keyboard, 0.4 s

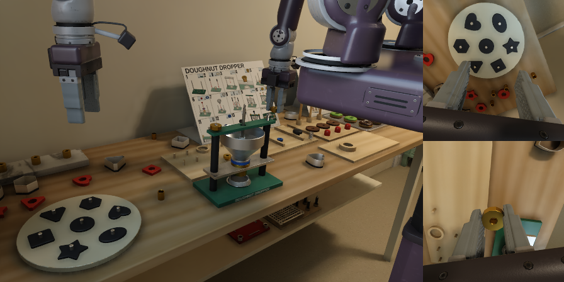R 215 295 1009, 0 100 1, 79 0 -61, 27. L -233 190 587, 0 100 0, -6 0 -100, 60. Base. Camera 480, 1 38 92, 100 -3 0

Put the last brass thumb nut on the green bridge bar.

R> a23 r28 s69 q43 x5
